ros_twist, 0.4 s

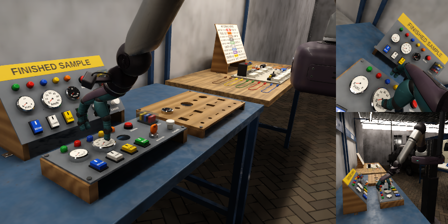R 572 266 54, 6 -1 -100, 100 0 6, 71, tips 15 4 125, 24 89 126, 6 89 126, -10 40 65, -22 40 58. Base. Camera 58 682 335, 53 -78 -33, -82 -57 4

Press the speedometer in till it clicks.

twist: {linear: {x: 0.006, y: -0.001, z: -0.029}, angular: {x: 0.00, y: -0.01, z: 0.00}}
gripper: {position: 0.071}
thumb: {thumb_x: 0.000, thumb_y: 0.000, thumb_z: 0.000}
index: {index_x: 0.000, index_y: 0.000, index_z: 0.000}
middle: {middle_x: 0.000, middle_y: 0.000, middle_z: 0.000}
ring: {ring_x: 0.000, ring_y: -0.001, ring_z: 0.002}
little: {little_x: 0.000, little_y: 0.000, little_z: 0.000}
cmd_vel: {linear: {x: 0.000, y: 0.000}, angular: {z: 0.000}}
